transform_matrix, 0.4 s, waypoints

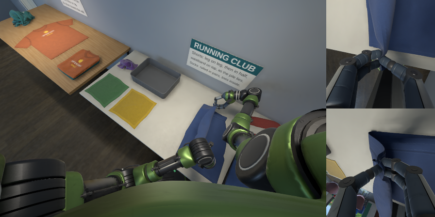R 523 -447 921, 5 45 -89, -57 -71 -40, 0, tips 0 -5 141, 12 9 145, -12 9 145. L 180 -195 999, 24 8 -97, -63 -75 -22, 0, tips 0 5 141, 12 -6 144, -12 -7 144. Base. Camera 98 -11 1720, 48 -5 -88, -11 -99 0
right matrix: 0.817 -0.574 0.054 0.523 -0.532 -0.715 0.453 -0.447 -0.222 -0.399 -0.890 0.921; gripper: 0.000; thumb: 0.000 -0.005 0.141; index: 0.012 0.009 0.145; middle: -0.012 0.009 0.145
left matrix: 0.741 -0.628 0.236 0.180 -0.659 -0.748 0.081 -0.195 0.125 -0.215 -0.969 0.999; gripper: 0.000; thumb: 0.000 0.005 0.141; index: 0.012 -0.006 0.144; middle: -0.012 -0.007 0.144
base: 0.000 0.000 0.000

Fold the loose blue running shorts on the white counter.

right matrix: 0.813 -0.575 0.093 0.498 -0.548 -0.703 0.454 -0.473 -0.195 -0.420 -0.886 0.908; thumb: 0.000 0.016 0.128; index: 0.012 -0.012 0.134; middle: -0.012 -0.012 0.135
left matrix: 0.721 -0.596 0.353 0.135 -0.671 -0.727 0.143 -0.243 0.172 -0.340 -0.925 0.973; thumb: 0.000 -0.016 0.127; index: 0.012 0.012 0.134; middle: -0.012 0.012 0.134
